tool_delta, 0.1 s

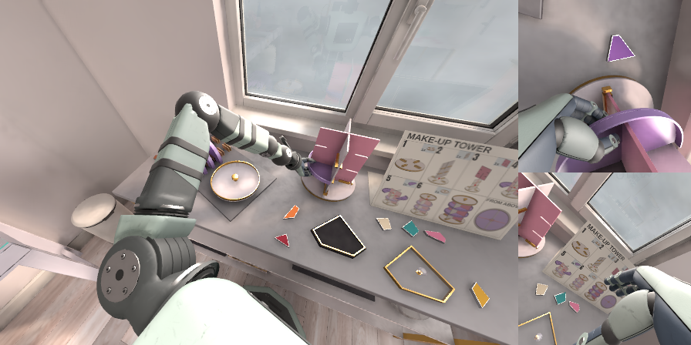R 435 234 121, 0 100 0, 56 0 83, 81, tips 13 -10 103, 18 89 104, 3 90 105, -11 90 102. L 222 519 484, 92 9 38, 6 -99 8, 9, tips 14 -34 102, 18 -56 104, 3 -56 106, -11 -58 103. Base. Head 34 50. Camera 622, 0 77 64, 100 0 0

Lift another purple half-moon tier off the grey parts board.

R500500500 L500499500500500500521t499515502i500491501m500495499r500496500 B500500500
